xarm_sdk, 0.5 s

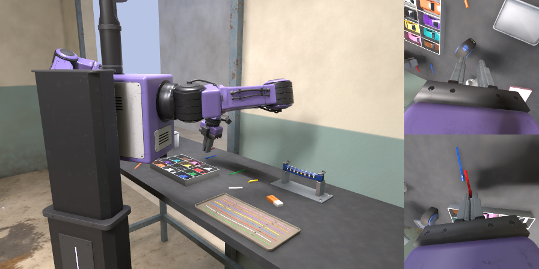R 465 -161 63, 11 23 -97, -39 -88 -25, 6. L 472 125 125, -11 -26 -96, 39 88 -28, 30. Base. Camera -700 -559 434, 91 33 -24, 34 -94 0
right.set_servo_cartesian([464.8, -161.5, 63.1, -165.2, -0.2, -24.1])
right.set_gripper_position(55)
left.set_servo_cartesian([471.6, 125.2, 125.3, -163.8, 0.5, 156.2])
left.set_gripper_position(271)
base.move(0.0, 0.0, 0.0)

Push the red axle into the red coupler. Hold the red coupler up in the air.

right.set_servo_cartesian([450.3, -209.0, 19.8, -179.5, -0.2, -24.0])
right.set_gripper_position(1)
left.set_servo_cartesian([423.9, 216.4, 109.6, -179.4, 0.2, 156.0])
